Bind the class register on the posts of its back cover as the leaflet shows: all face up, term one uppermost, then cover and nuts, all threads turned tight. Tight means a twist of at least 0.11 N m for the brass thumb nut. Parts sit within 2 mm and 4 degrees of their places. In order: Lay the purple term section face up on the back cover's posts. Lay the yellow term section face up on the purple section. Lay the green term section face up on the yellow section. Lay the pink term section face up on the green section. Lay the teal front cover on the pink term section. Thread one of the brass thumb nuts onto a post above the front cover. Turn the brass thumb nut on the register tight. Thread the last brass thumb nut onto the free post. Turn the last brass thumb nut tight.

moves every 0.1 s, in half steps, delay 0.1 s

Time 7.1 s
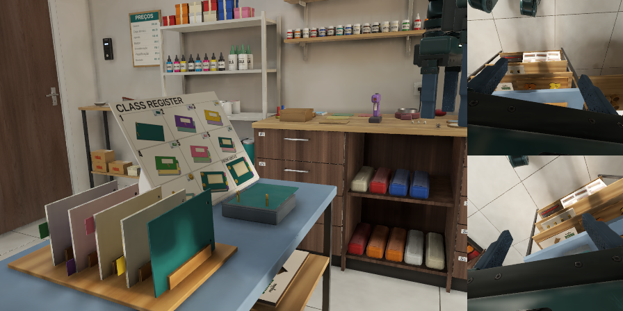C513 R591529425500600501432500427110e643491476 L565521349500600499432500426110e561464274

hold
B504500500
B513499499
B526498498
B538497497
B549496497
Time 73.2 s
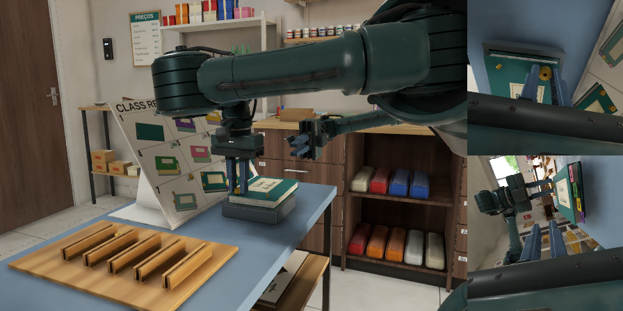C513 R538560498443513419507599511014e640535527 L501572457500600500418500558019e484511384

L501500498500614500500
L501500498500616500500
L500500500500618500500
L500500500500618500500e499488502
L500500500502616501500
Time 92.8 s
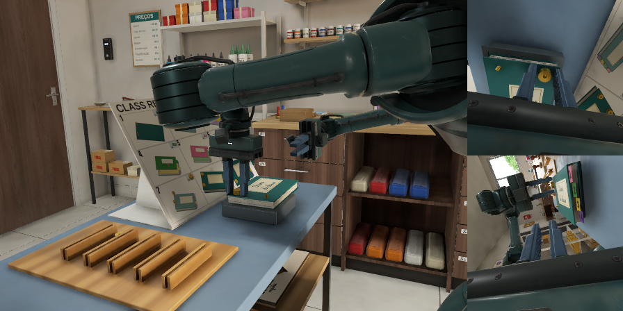C513 R538560498443513419507599511014e640534526 L500573456500600500415500552027e484514382

L500500500500600500500
L500500500500616500500
L501500498500618500500
L502500496500618500500
L503500495500616500494
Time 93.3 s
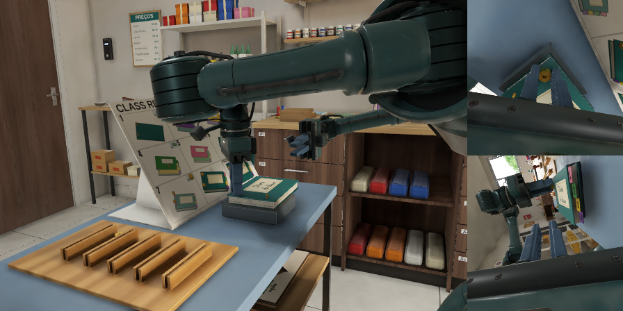C513 R538560498443513419507599511014e640534526 L500573456500600501502499600019e484512382

L503500495499616502500
L504500493497618501500e498488499
L502500492497618501500e498486499
L500500491497618501500
L498500490497616501500
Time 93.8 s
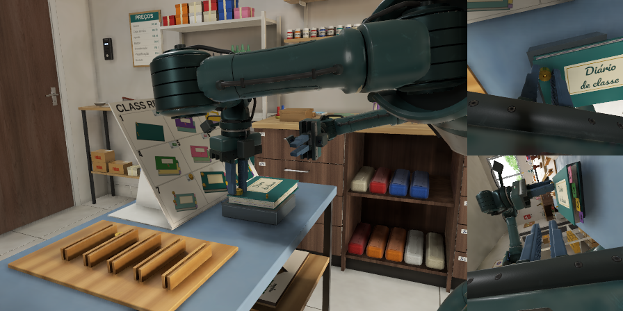C513 R538560498443513419507599511014e640534526 L501573457500600502591499542019e484510383

L498500490497616501500
L497500489497616501500
L496500491496618503500
L496500491496618503500
L495500493496616503500
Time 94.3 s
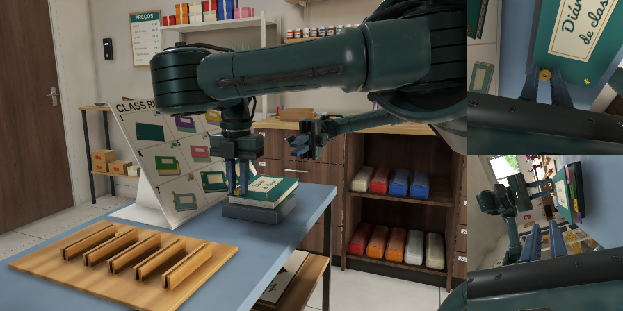C513 R538560498443513419507599511014e640534526 L501572456501600501577500436019e484510383

L495500493497616501500e499488502
L495500493499616502500
L492500494499616502500
L492500494499616502500
L494500495498616504500
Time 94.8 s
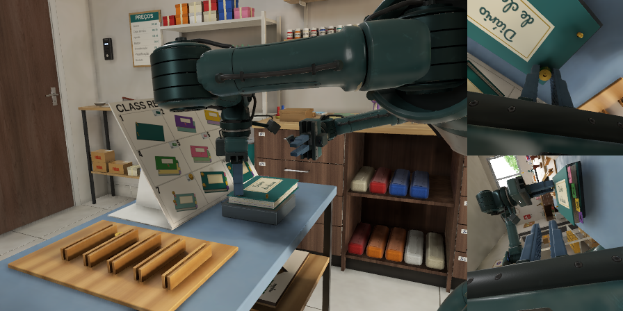C513 R538560498443513419507599511014e640534526 L501573456502600501477501403019e484508383

L494500495498616504500
L493500496499616502500
L493500496499616502500
L493500496499618502500e499492497
L495500497499610502500e499490497
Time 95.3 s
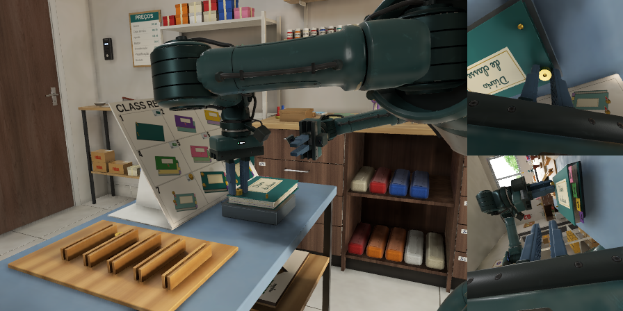C513 R538560498443513419507599511014e640534526 L501573456501600500402501478019e484507383

L495500497499566502500
L495500497499522502500
hold
hold
L500500500500500500500
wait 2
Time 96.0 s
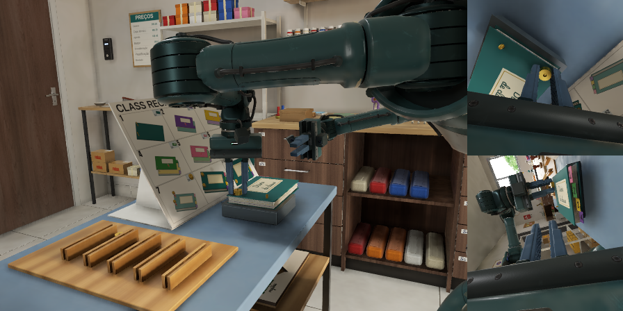C513 R538560498443513419507599511014e640534526 L501573456501600500400501509019e484507384

hold
L496500498500450500510
L497500496500404500508
L495500497499390502500
L498500499500390500500
L500500500500388500500
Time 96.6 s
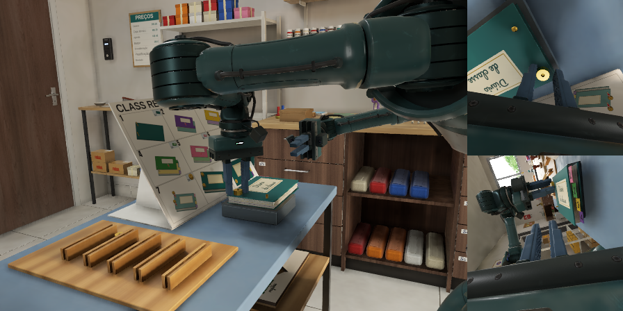C513 R538560498443513419507599511014e640534526 L500573456500600500417500445027e484508383

L500500500500388500500e500500500
L500500500500390500500
L500500500500390500500
L500500500500390500500
L500500500500390500500
